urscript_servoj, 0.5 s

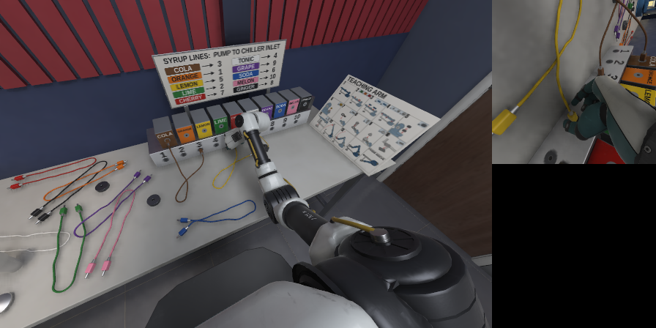R joints 38 9 80 35 -84 -106, 642 -242 42, 63 -18 -75, -3 97 -25, 17, tips 15 24 124, 15 69 125, 6 43 73, -10 40 65, -22 39 57. Torso joints 353. Base. Head -25 48. Camera 80 -37 600, 58 -28 -76, -42 -91 1
servoj([0.6639, 0.1589, 1.3899, 0.6125, -1.4740, -1.8551])
rq_move(209)
set_thumb([0.015, 0.024, 0.124])
set_index([0.015, 0.069, 0.125])
set_middle([0.006, 0.043, 0.073])
set_ring([-0.010, 0.040, 0.065])
set_little([-0.022, 0.039, 0.057])
set_torso([0.353])
set_base([0.000, 0.000, 0.0000])
set_head([-0.4364, 0.8380])

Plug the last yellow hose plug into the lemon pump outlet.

servoj([0.5698, 0.1821, 1.6967, 0.5268, -1.5728, -1.5278])
rq_move(213)
set_thumb([0.015, 0.025, 0.124])
set_index([0.014, 0.069, 0.125])
set_middle([0.006, 0.043, 0.074])
set_ring([-0.010, 0.040, 0.066])
set_little([-0.021, 0.039, 0.060])
set_base([0.000, 0.000, -0.0003])
